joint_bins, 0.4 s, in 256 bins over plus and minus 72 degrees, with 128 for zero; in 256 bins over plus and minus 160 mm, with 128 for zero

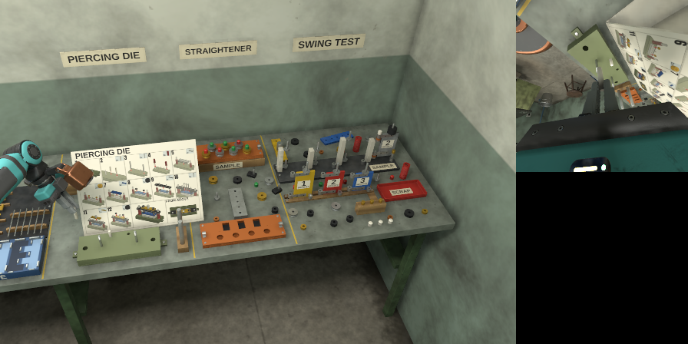R joints 12 -15 115 -30 84 98, 461 -194 183, -14 -47 -87, 96 -27 -1, 9. Base. Camera -654 -612 1300, 74 -12 -67, -13 -99 3

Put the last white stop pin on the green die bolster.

146 135 130 126 111 118 0 128 128 128
